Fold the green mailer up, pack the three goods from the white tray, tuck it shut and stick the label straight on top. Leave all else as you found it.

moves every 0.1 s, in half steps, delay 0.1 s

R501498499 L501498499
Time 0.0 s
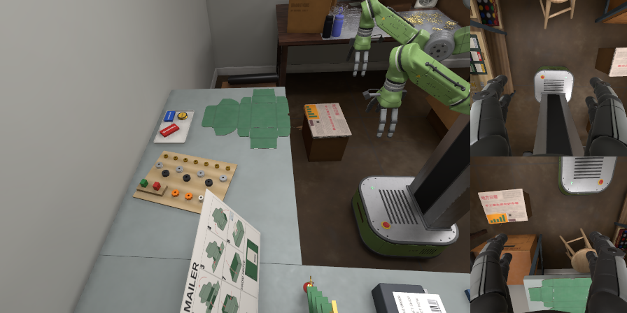C547 R629662543500600500492500400126t518426647i518574647m482574647r482426647e691627507 L620665441500600500508500600126t518574647i518426647m482426647r482574647e684629408

hold
L503500500
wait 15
R500502497 L500500497500494500500t500499500i500501500m500501500r500499500
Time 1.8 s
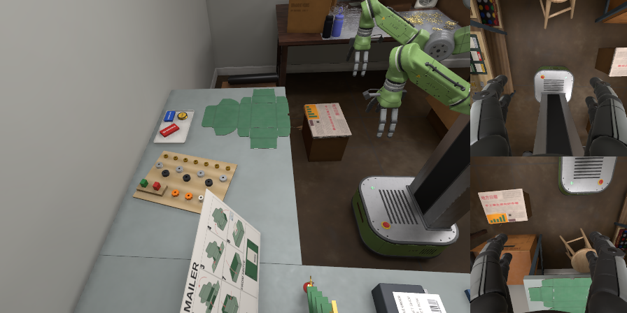C547 R629662543500600500492500400126t518426647i518574647m482574647r482426647e691627507 L620665441500600500508500600126t518574647i518426647m482426647r482574647e684629408

R477512487t500506500i500494500m500494500r500506500 L488504489500468500500t500494500i500506500m500506500r500494500
R453522474t500512500i500489500m500489500r500511500 L476508482499440499500t500488500i500512500m500512500r500488500
R444528464i500489500m500489500r500511500e469514505 L469512478497428497500t500488500i500512500m500512500r500488500
R449528455t500509499i500489499m500489499r500511499e477508499 L467514476497424497500t500491500i500511500m500511500r500489500e476500506
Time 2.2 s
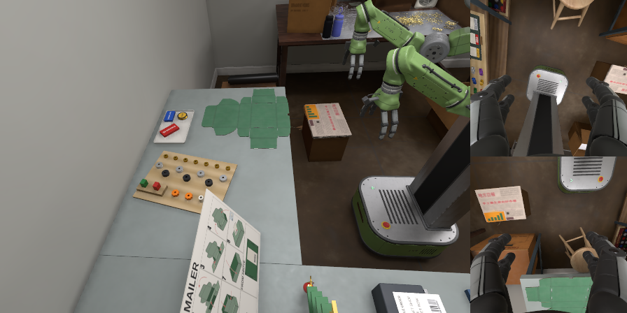C547 R621667538501600500492500400111t518437647i518564647m482564647r482436647e686630508 L616667438502600499471501596111t518563647i518437647m482437647r482563647e680631409

R461522444t500506500i500489500m500489500r500511500e488506492 L469512478497424497500t500494500i500511500m500511500r500489500e478494504
R473516434t500506500i500489500m500489500r500511500e495508488 L472510478496424499500t500495500i500511500m500511500r500489500e476494503
R484514427t500506500i500488500m500488500r500512500e502510486 L470510476497424500500t500495500i500511500m500511500r500489500e477494501
R490510427t500507500i500489499m500489499r500511499e506504484 L470510476499424499500t500494500i500511498m500511498r500489498e476496500
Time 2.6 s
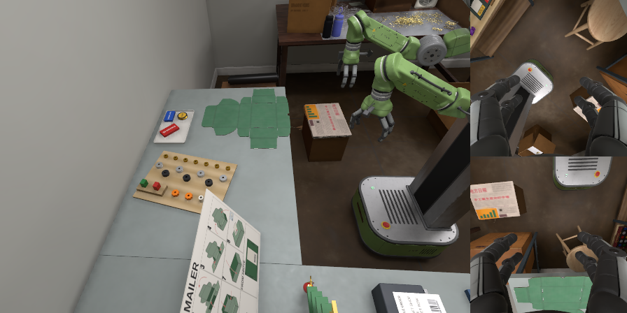C547 R613671525501600500492500400091t518444647i518551647m482551647r482449647e684631506 L609670434505600498424504564091t518556647i518449647m482449647r482551647e675629409

R494508425t500507500i500496500m500496500r500504500e508504485 L470510476499424499500t500493500i500511494m500511494r500489494e473496500
R497508425t500508500i500496499m500496499r500504499e505508486 L469512478499424499500t500492500i500512489m500512489r500488489e474498499
R498508424t500508499e503508487 L469512478499424499500t500491499i500513486m500513486r500487486e474494499
R500506425t500505500i500485499m500485499r500515499e503500487 L469512478500424497500t500491495i500511489m500511489r500489489e474496496
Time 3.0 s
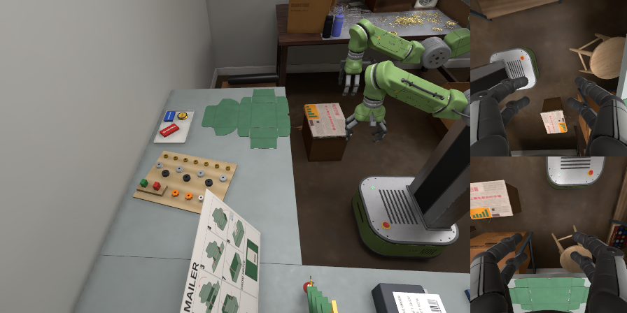C547 R612673508500600501492501400075t518454647i518544646m482544646r482456646e686633503 L602673429507600501401507513066t518547647i518465637m482465637r482535637e670628409

R500504425t500498500i500499499m500499499r500501499e502498489 L470512476500424497500t500491492i500510494m500510494r500490494e473504495
R500506425t500502499e500498494 L470512476500424497500t500491488i500510498m500510498r500490498e476508494
R500506425t500502499e498496493 L472510478501426499500t500488488i500506499m500506499r500494499e477512493
R498506426i500503500m500503500r500497500 L470510476501424499500t500490492i500505500m500505500r500495500
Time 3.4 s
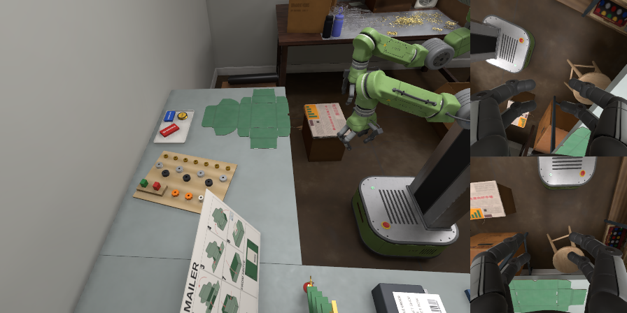C547 R612675492500600501492501400070t518456646i518542645m482542645r482458645e686632500 L595676424508600505410510458041t518534635i518476631m482476631r482524631e664630408

R498506426 L469512478501424499500t500492496
R500506425 L469512478501424499500t500492499i500502500m500502500r500498500
R501506426 L472512478503424497500t500497499
R502504432 L472510478503424497500t500495498i500506497m500506497r500494497
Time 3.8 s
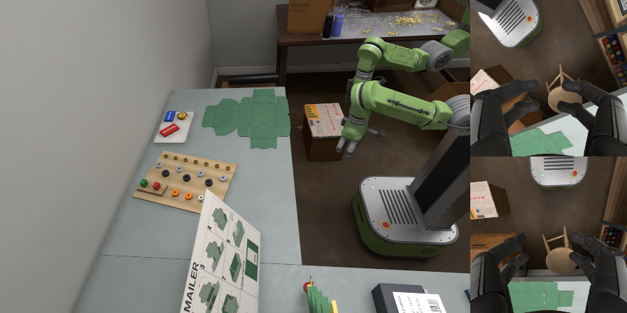C547 R611676476500600501492501400070t518457645i518543645m482543645r482457645e683633496 L588679419506599511447512416029t518524631i518479631m482479631r482521631e659635406

R502502456 L472510478501424499500t500499500i500501500m500501500r500499500
L473510479501430499500t500498500i500503499m500503499r500497499
L484506488503456500500t500499501i500497501m500497501r500503501
L496500499501484501500i500498501m500498501r500502501
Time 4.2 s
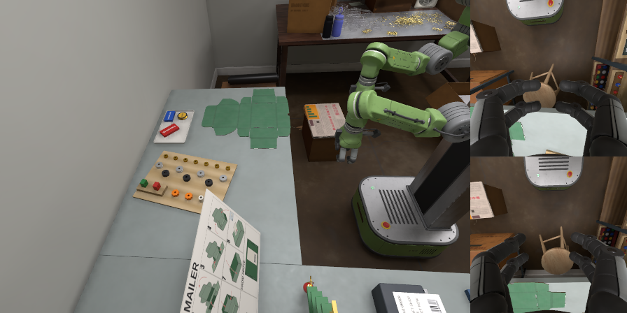C547 R611677470500600500492500400070t518457645i518543645m482543645r482457645e682634495 L582681415502599514491514401025t518522631i518481630m482481630r482519630e656639404

hold
hold
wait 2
L503498500
hold
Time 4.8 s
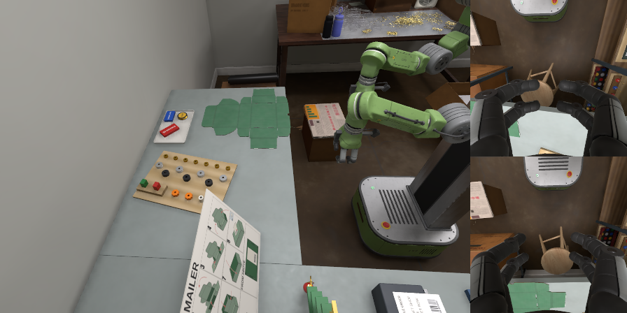C547 R611677470500600500492500400070t518457645i518543645m482543645r482457645e682634495 L582681415501599514492514401026t518521631i518479631m482479631r482521631e656639404

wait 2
B502499500
B507496500
B514492500
B521487500
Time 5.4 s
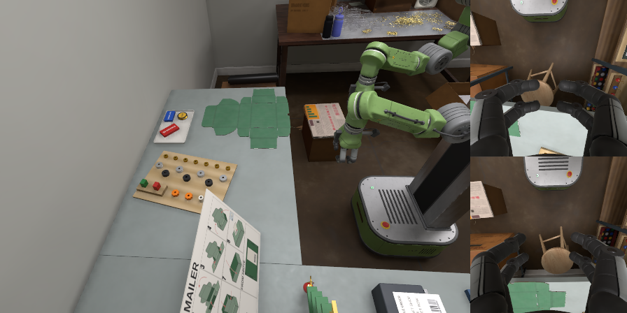C547 R610676471500600500492500400070t518457645i518543645m482543645r482457645e679634497 L581680416501599514492514401026t518521631i518479631m482479631r482521631e653639406

B528482500
L498500506 B535478501
B541475501
B546472501
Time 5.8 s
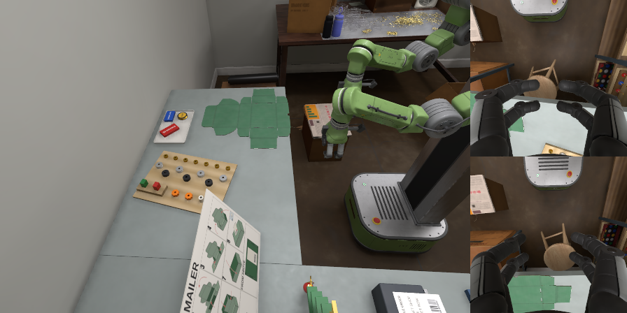C547 R597677480500600500493500400070t518457645i518543645m482543645r482457645e665634507 L568681425501599514492514401026t518521631i518479631m482479631r482521631e639639416

B549470500
B552468501
B555467501
B557466501
